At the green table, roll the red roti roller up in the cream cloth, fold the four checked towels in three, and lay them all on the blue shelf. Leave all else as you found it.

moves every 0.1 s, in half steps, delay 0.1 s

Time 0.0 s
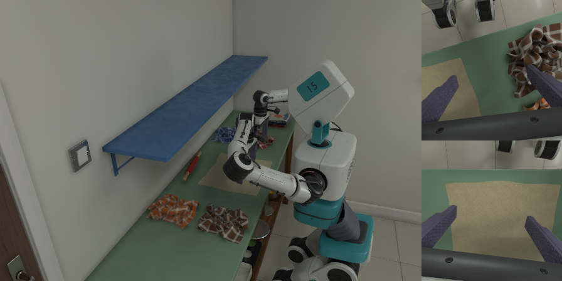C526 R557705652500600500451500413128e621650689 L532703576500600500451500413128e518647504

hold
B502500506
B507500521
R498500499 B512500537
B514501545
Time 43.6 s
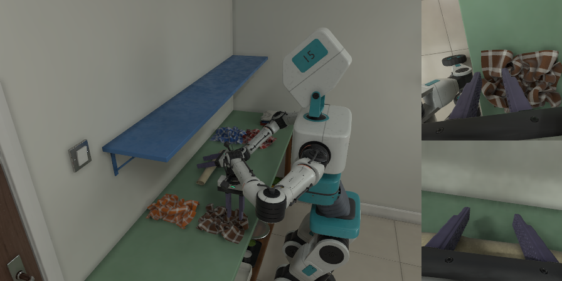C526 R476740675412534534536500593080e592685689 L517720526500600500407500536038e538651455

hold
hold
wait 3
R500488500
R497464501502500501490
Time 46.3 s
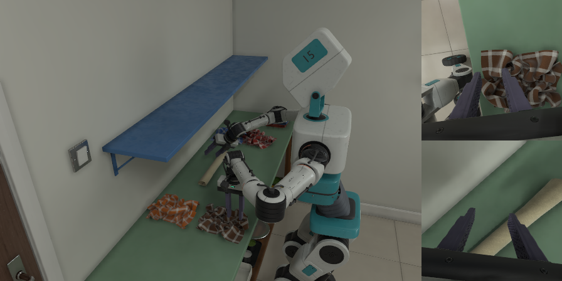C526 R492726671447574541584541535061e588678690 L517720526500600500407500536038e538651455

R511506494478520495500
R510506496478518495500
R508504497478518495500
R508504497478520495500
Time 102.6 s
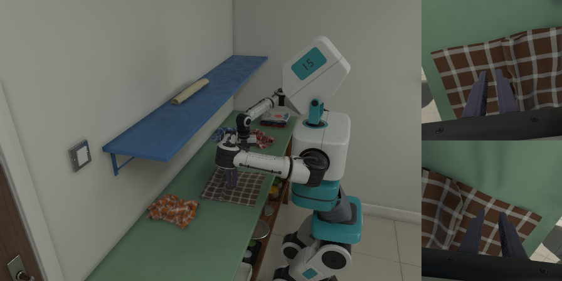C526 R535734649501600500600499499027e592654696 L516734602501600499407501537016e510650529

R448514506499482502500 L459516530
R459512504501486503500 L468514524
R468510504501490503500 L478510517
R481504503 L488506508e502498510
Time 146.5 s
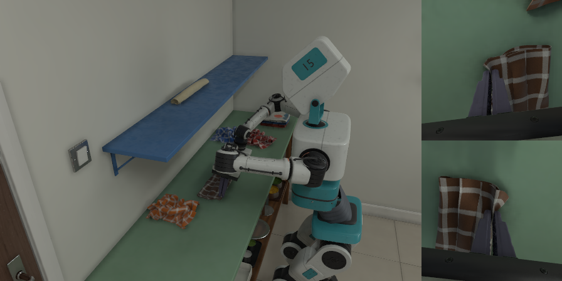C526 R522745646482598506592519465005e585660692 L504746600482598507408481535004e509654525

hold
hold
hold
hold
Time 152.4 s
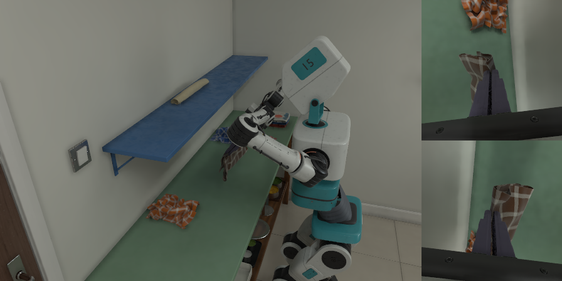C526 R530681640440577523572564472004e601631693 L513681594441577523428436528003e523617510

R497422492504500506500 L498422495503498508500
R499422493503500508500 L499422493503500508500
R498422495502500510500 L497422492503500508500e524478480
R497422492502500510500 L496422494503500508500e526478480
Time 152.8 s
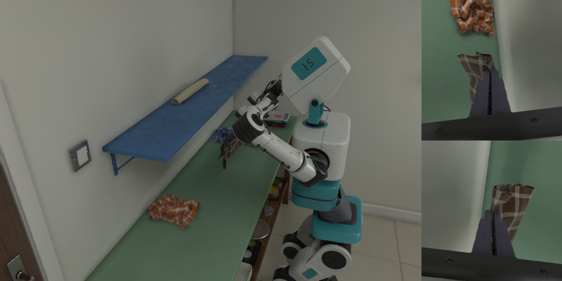C526 R530664638437573524569568474004e602624690 L513664593437574524431432526003e527612506

R497422492503500508500e509466480 L497422492503500508500e524480484
R495422491503500508500e509466480 L497422492502500510500e521482487
R495422491503500508500e507468479 L495420491502500510500e520482489
R494422493504500510500 L494422493503500508500e520484489
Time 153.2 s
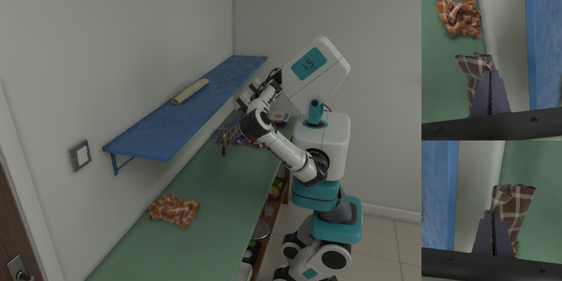C526 R529647637433569526565572475004e604618686 L512647591433569526436428525003e533607503

R494422493504500510500 L495422491505500509500e521484492
R492422492504500510500 L493422491504500510500e520484493
R489416491504500510500 L486416492504500510500e519484495
R483412493504500510500 L481412494504500510500e520486500
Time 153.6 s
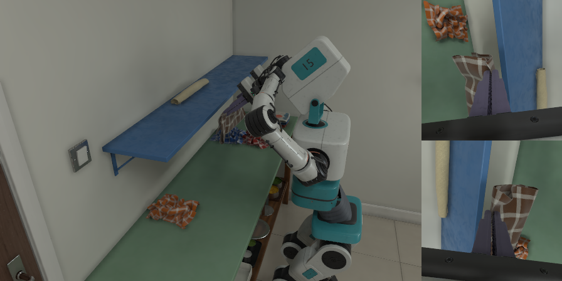C526 R528630635428564527560577477004e605611682 L511630589429564528440423523003e537604500

R476412494504500510500 L476412494503498512500
R471416496504500510500 L471416496503498512500
R466426499503500512500 L468426499504500510500
R462436501503500512500 L462436501504500510500
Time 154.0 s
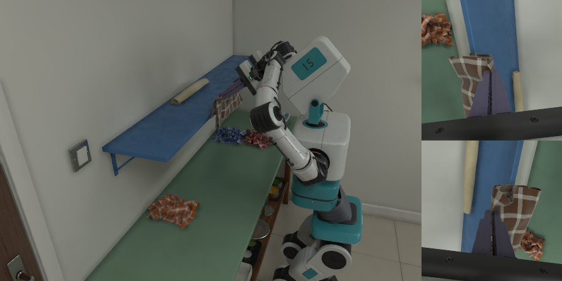C526 R524611634424558529555581479004e603606674 L506611588424558529446419521003e540601501

R458452506504500510500 L459452504504500510500
R452468510504500510500 L453468508504500510500e498500504
R439478515502500510500 L439478515502500510500e492504508
R427480519503500508500 L428480522503500508500e484508517
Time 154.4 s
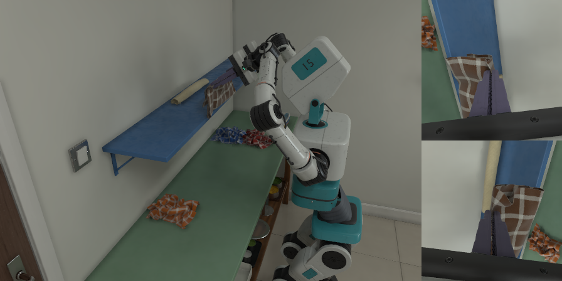C526 R515600635420552531549585481004e600604670 L497600589420552531451415518003e541601503

R421484523503500508500 L420484525503500508500e480510522
R417490526 L417490526e480512526
R421494527502500505500 L421494527502500505500e480512531
R426500527 L426498527e482512532
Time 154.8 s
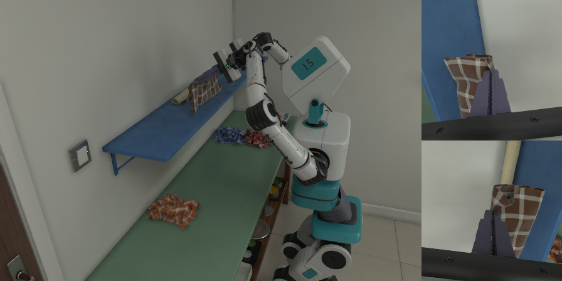C526 R498596640418548532545587483004e594605666 L480597594418549531455413517003e537602508

R428504526 L430504527e481514533
R431508525 L431508525e483514536
R436510523 L436510523e486514533
R446510520 L445510522
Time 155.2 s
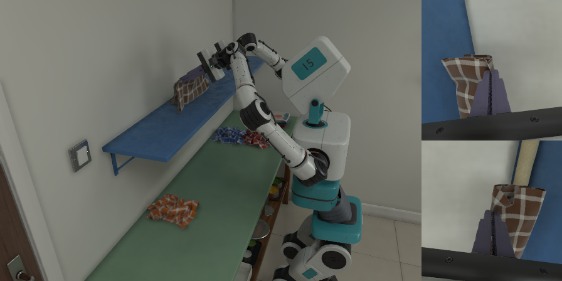C526 R482597646418548532544588483004e586608662 L464597600418548531456412517003e533605517

R459510515 L458510517
R469508511 L471508512
R482504506 L485504505
hold
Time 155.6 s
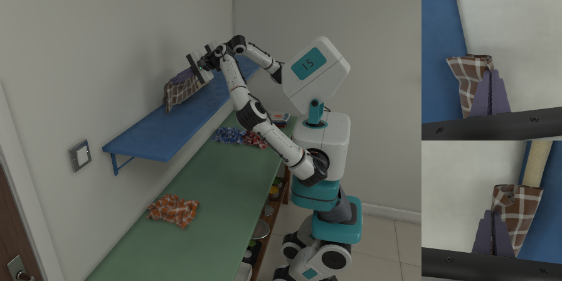C526 R472600650418547532544588483004e581610659 L455600604418547531456412517003e531608522

hold
hold
hold
hold
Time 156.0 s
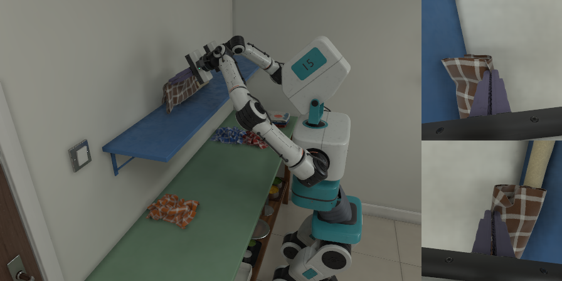C526 R471600650418547532544588483004e581611659 L454600604418547532456412517003e531608523

hold
hold
hold
hold
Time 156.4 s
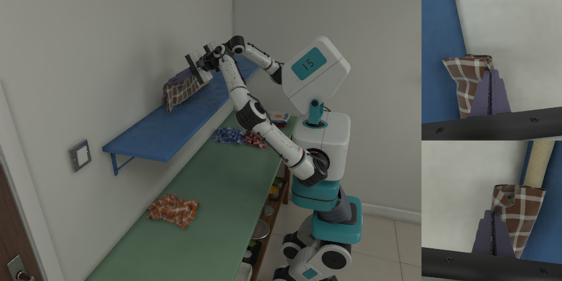C526 R471600650418547532544588483004e581611659 L454600604418547532456412517003e531608523

hold
hold
hold
hold
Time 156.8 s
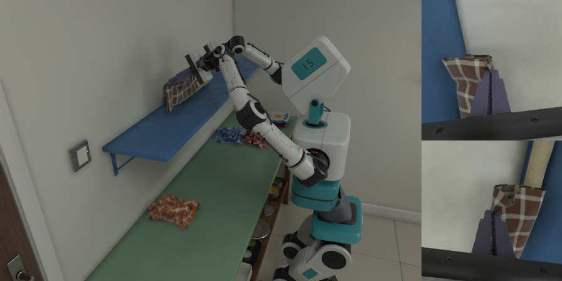C526 R471600650418547532544588483004e581611659 L454600604418547532456412517003e531608523

hold
hold
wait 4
R505508498 L504508500
R512518498 L510518498500502500500
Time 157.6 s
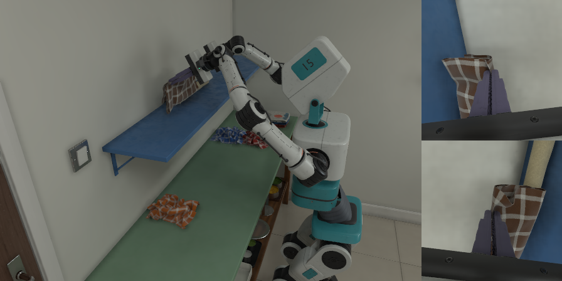C526 R471600650418547532544588483004e581611659 L454600604418547532456412517003e531608523

R516526498e516502529 L515526495
R520530493 L518530493
R526530489499500502500 L525530491500500500500
R530532491 L529530488
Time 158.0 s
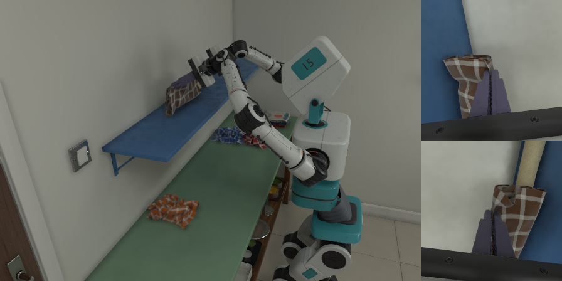C526 R475605649417546532543589483004e584611665 L457605603418547532457412517003e529609517

R530530491 L529528488501500503500
R529530488500500500500 L529530488
R529530488 L531532489e504500471
R531530489499500502500 L531530489500500500500
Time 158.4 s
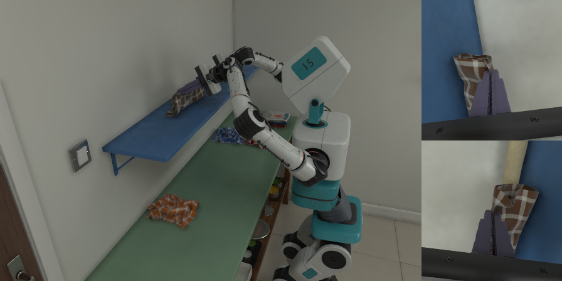C526 R481611646417545532542589483004e587613671 L463611601417545533458411516003e528611510

R530530491 L531528489
R529530488502500501500 L529530488500500500500
R529532488 L527530488
R528532490500500500500 L528532490501500503500
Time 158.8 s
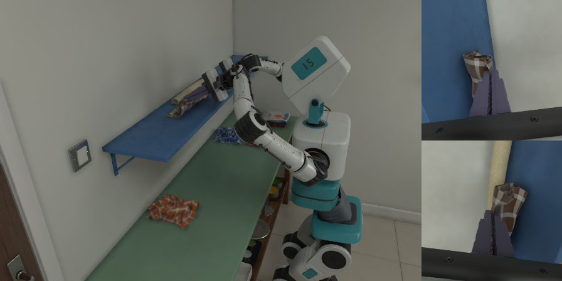C526 R488618644416544532541590484004e590615676 L470618598417544533459410516003e528611504

R528530490499500502500e516502513 L528532490
R528530490501500503500 L528532490
R529530488 L529530488500500500500
R528532490 L528530490499500502500
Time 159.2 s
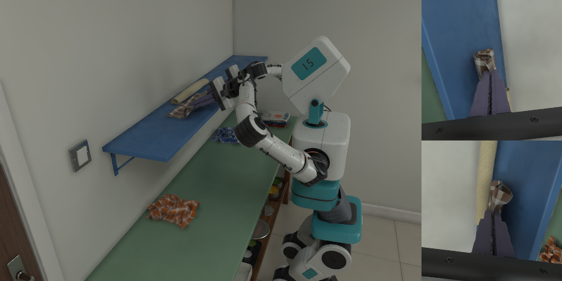C526 R494625642415542532539591484004e593616679 L476625596416543533460410515003e528613500

R525528491500500500500 L524528490
R521524492 L521524492e506498492
R517518492 L518520494
R513514495 L515514495
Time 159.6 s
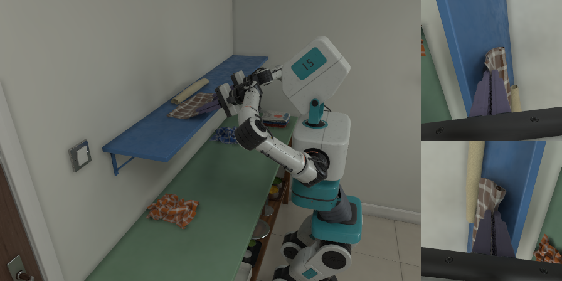C526 R499631639415542532539591485004e595617681 L481631593416542533461409515003e528613497

hold
R502502501
L500500500
hold
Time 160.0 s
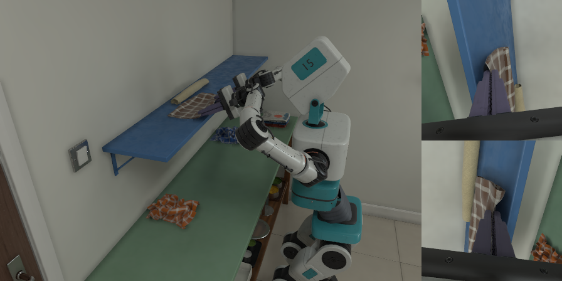C526 R501633639415542532539591484004e595617681 L483633593416542533460409516003e529613497

R500500500500500500520 L500500500500500500522
R498496499 L497498501
R497494501 L497494501
R496490500 L497490503
R497492501 L499494502
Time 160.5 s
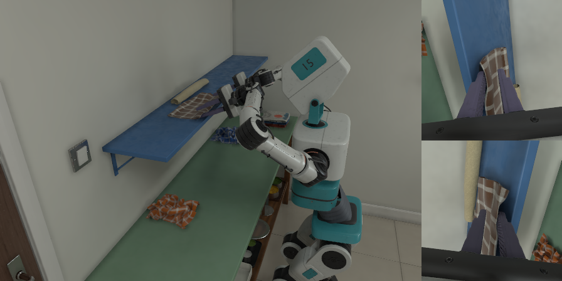C526 R501631639415542532539591484023e595617681 L483631593416542533461409515024e529613497

R504494500 L504494500
R513496495 L513496495
R524500490 L524498490
R533500488 L532498485
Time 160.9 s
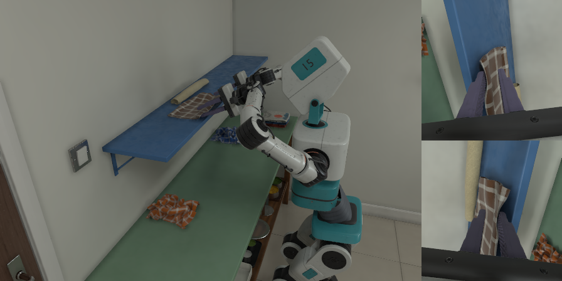C526 R502630638415542532539591484024e595617681 L485631593416543533461409516025e529613497

R543498486 L542498483
R549496482e520482498 L549496482
R552494479 L553494481
R552492481 L552492481e523482488
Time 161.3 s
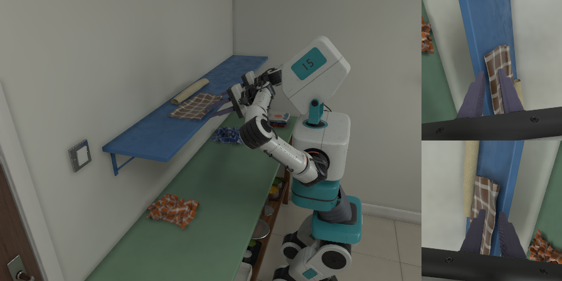C526 R512630635415542532539591485024e598614681 L494630589416542533461409516025e532611495

R533496488 L531496487
L510498496
hold
R497500501
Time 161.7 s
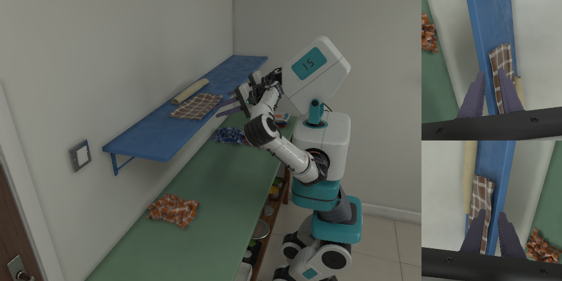C526 R518629632415542532539591484024e601612680 L500629586416542533461409516025e535609493

hold
hold
B499500498
B494500490
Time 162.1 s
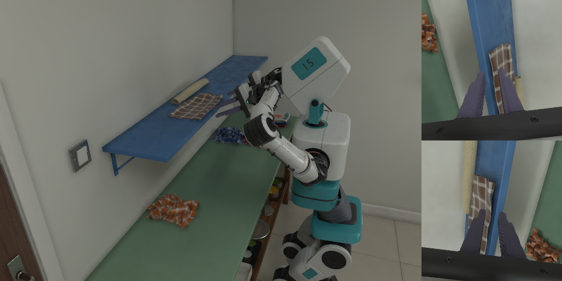C526 R518629632415542532539591484024e601612680 L500629587416543533460409516025e535609493

B488500479
B481501469
R504498502 B475501459
L502500501 B469501450
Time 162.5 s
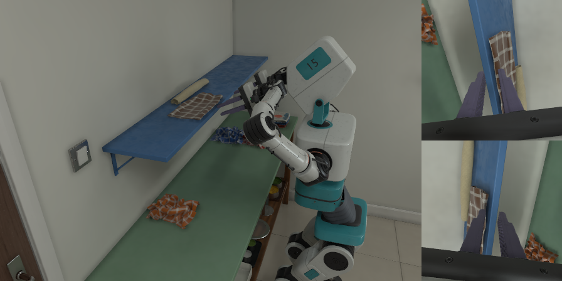C526 R528629637418542538538591482024e612612679 L507629593418543539462410519025e535609496

R504500502 B465502441
B461502435
B458503429
B456503425
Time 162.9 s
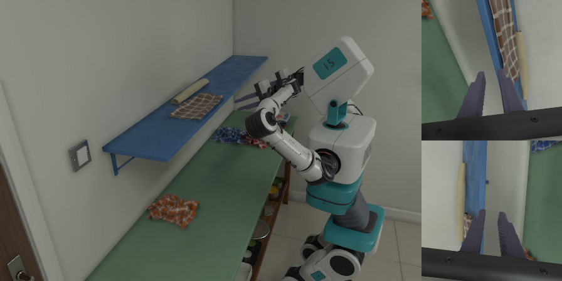C526 R557629646426542553534591475024e645612672 L528629606427543553466410525025e537609505

B454503422
B453503422
L502500501 B453504422
B455504424
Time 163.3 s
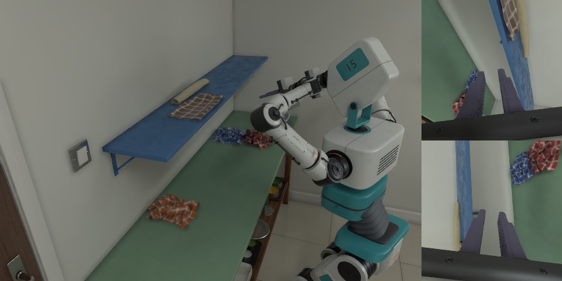C526 R595629649441542569527591468024e686612654 L558629617441543569473410533025e543608517

L498500499 B457503427
B460502432
R500500500 B464502438
B468502446
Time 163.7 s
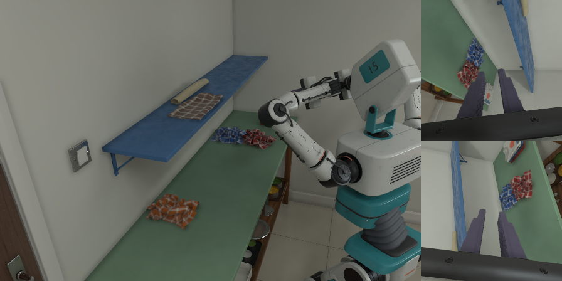C526 R630629643457542580519591463024e721612628 L586629621458543580480409538025e550608526

B473501455
R497500501 L498500499 B478501464
B484500474
L496500500 B491500484
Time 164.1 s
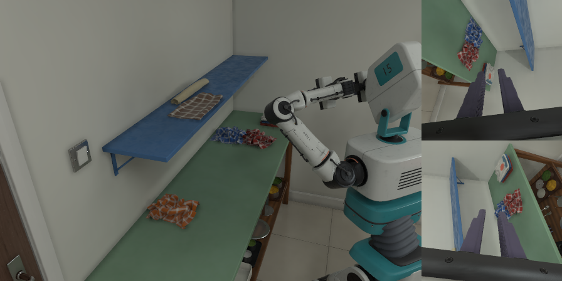C526 R650629636468542585514591460024e739612608 L604629619468542585485409540025e556608531

R496502500 B497500495
B500500504
B501500511
B500500516
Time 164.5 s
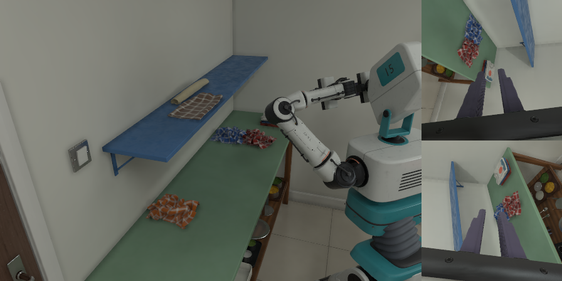C526 R650629635469542585514591460024e742612604 L604629619469543585486410540025e557609531

B500500522
L499500497 B500500529
B500500535
L498500499 B499500541
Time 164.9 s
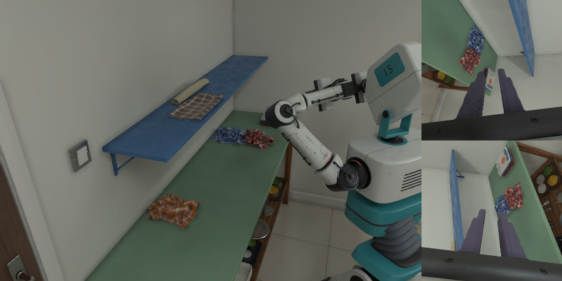C526 R642629634462542582517591461024e736612609 L597629614463543583483409539025e556609524

R498498499 B499500546
B500500551
B500500556
B500500561
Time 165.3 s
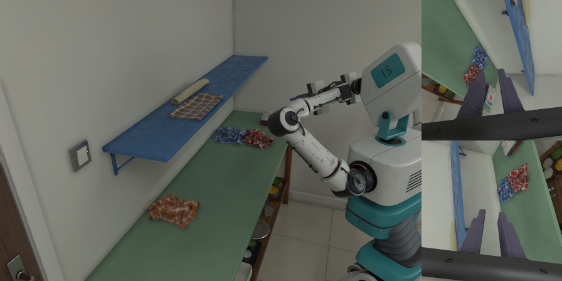C526 R625629628451542576523591464024e722612617 L583629602451542576477409536025e556609508

L499500497 B500500565
B500500568
B500500572
B500500576
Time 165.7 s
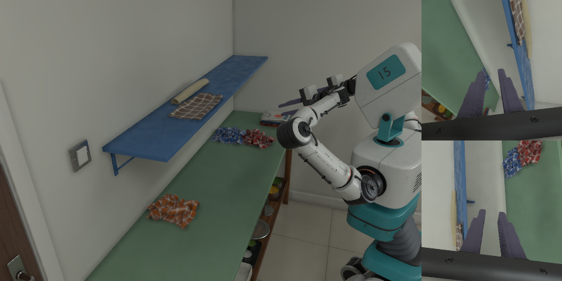C526 R603629617437542565529591469024e701612625 L568629583437543565471409531025e560609486

B500500578
R498500499 B500500580
B500500582
B500500584
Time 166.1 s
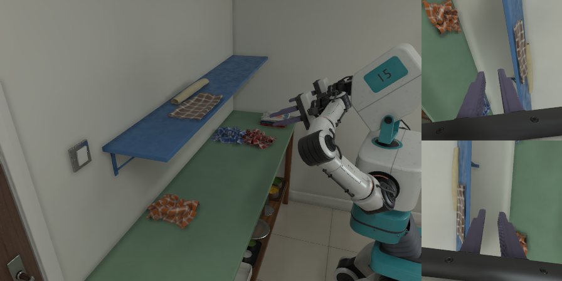C526 R581629598423542547536591477024e675612630 L555629557423542548464409523025e570609461

L500500500500498500500 B500500584
B500500584
L500500500 B500500584
B500500584
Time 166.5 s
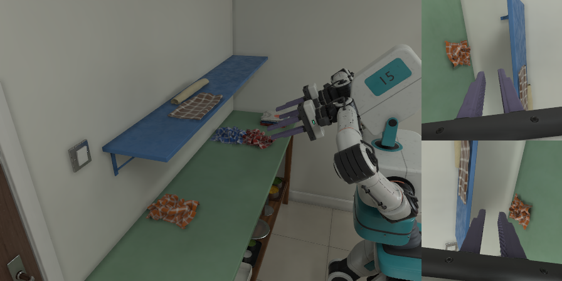C526 R563629573413542526540591487024e646612628 L548629526413542526459409512025e587609438

B500500583
B500500581
B500500579
B500500576
